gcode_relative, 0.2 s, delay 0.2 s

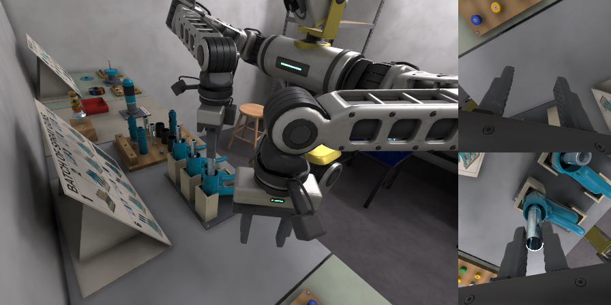R 415 61 203, 0 0 -100, -71 -70 0, 18. L 469 290 183, 0 0 -100, 76 -65 0, 48. Base. Camera 672 426 497, -54 -63 -56, -80 60 8

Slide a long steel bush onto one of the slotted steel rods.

T1 G91 G1 X-0.3 Y-0.1 Z-14.1 A0.0 B0.0 C0.0 S9.3
